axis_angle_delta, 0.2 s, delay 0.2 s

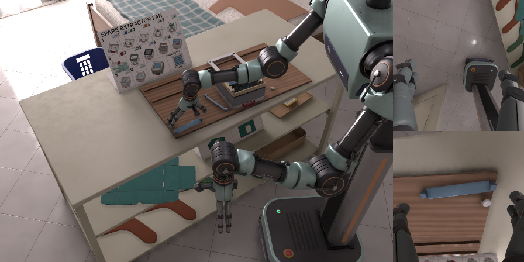R 602 -225 62, 9 -17 -98, 89 45 1, 126, tips 0 -87 139, 12 85 140, -12 86 139. L 512 319 192, 0 0 -100, 0 -100 0, 126, tips 0 75 145, 12 -74 147, -12 -74 147. Base. Camera 608 982 1214, -3 -70 -71, -100 6 -2

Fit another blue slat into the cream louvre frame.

right position: 0.0 -0.1 -0.8; rotation: 0.34 -0.91 -0.23 0.4; thumb: 0.0 0.0 0.0; index: 0.0 0.0 0.0; middle: 0.0 0.0 0.0
left position: 0.0 0.0 0.0; rotation: 0.20 -0.98 -0.04 0.1
base: 0.0 0.0 0.0
